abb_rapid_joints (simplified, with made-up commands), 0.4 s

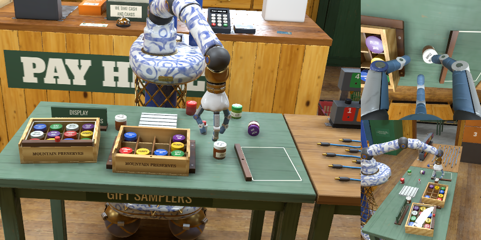R joints -13 67 15 50 -14 65 -41, 648 215 95, -2 2 -100, 41 91 1, 52, tips 0 -34 146, 30 17 147, -29 17 146. Torso joints 590. Base. Camera 1962 109 760, -90 0 -43, -2 100 4
MoveAbsJ [-13.1,66.5,15.4,50.4,-13.9,65.2,-40.7], v10, fine, tool0;
g_MoveTo 51.7;
Set_thumb [0.0,-33.6,146.1];
Set_index [29.8,17.0,146.7];
Set_middle [-29.2,16.8,146.3];
Set_torso [590.5];
Set_base [0.0,0.0,0.0];

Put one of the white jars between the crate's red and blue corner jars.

MoveAbsJ [-14.7,67.5,18.7,49.1,-18.4,66.1,-58.9], v80, fine, tool0;
g_MoveTo 51.3;
Set_thumb [0.0,-32.9,146.0];
Set_index [29.2,16.7,146.8];
Set_middle [-29.0,16.5,146.3];
Set_base [0.0,-0.1,0.0];
